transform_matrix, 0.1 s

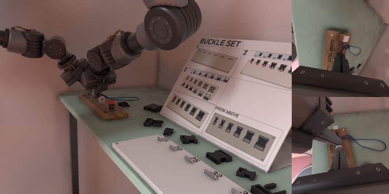R 425 -85 819, 53 38 -76, 72 -67 17, 3. L 451 -50 822, 40 -45 -80, 58 -55 60, 2. Base. Camera -436 -539 1064, 93 28 -25, 30 -95 4
right matrix: 0.442 0.721 0.533 0.425 0.638 -0.671 0.379 -0.085 0.631 0.173 -0.756 0.819; gripper: 0.003
left matrix: 0.707 0.583 0.400 0.451 0.706 -0.549 -0.447 -0.050 -0.041 0.599 -0.800 0.822; gripper: 0.002
base: 0.000 0.000 0.000

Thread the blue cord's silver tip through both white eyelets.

right gripper: 0.000
left matrix: 0.707 0.582 0.401 0.450 0.706 -0.549 -0.448 -0.051 -0.041 0.599 -0.799 0.822; gripper: 0.013
